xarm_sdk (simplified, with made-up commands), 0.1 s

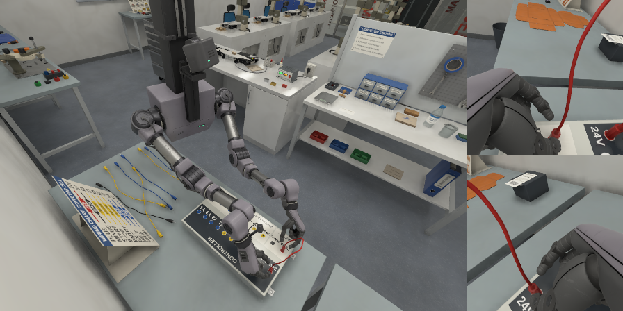R 789 -77 96, 37 59 -72, 71 -67 -19, 13, tips 15 27 124, 22 67 125, 5 44 74, -11 40 65, -27 38 59. L 767 57 98, 17 -66 -73, -91 -39 15, 12, tips 15 -27 125, 22 -66 126, 5 -43 74, -11 -40 66, -27 -38 59. Base. Camera 913 -391 936, -56 47 -68, 59 80 6
right.set_servo_cartesian([789.5, -76.7, 96.2, -165.1, -42.0, 36.6])
right.set_gripper_position(114)
right.move_thumb(14.9, 27.4, 124.3)
right.move_index(22.2, 66.7, 125.0)
right.move_middle(5.0, 43.8, 73.7)
right.move_ring(-11.3, 40.1, 65.3)
right.move_little(-27.0, 37.5, 59.4)
left.set_servo_cartesian([766.5, 57.4, 98.1, 168.8, -41.9, -59.4])
left.set_gripper_position(110)
left.move_thumb(14.9, -27.3, 124.7)
left.move_index(22.2, -66.2, 125.8)
left.move_middle(5.0, -43.2, 74.1)
left.move_ring(-11.3, -39.9, 65.8)
left.move_little(-27.1, -37.7, 58.9)
base.move(0.0, 0.0, 0.0)

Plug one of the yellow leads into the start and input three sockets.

right.set_servo_cartesian([778.2, -94.4, 129.5, -165.5, -41.4, 37.1])
right.set_gripper_position(103)
right.move_thumb(14.8, 27.1, 124.1)
right.move_index(22.0, 65.0, 125.1)
right.move_middle(5.0, 43.7, 74.0)
right.move_ring(-11.5, 40.0, 65.6)
right.move_little(-27.1, 37.5, 59.1)
left.set_servo_cartesian([761.7, 78.9, 131.3, 169.2, -41.2, -59.8])
left.set_gripper_position(103)
left.move_thumb(14.7, -26.9, 124.6)
left.move_index(22.0, -64.9, 125.3)
left.move_middle(5.0, -43.3, 73.9)
left.move_ring(-11.5, -39.9, 66.2)
left.move_little(-26.7, -37.8, 59.1)
base.move(0.2, 0.0, 0.0)
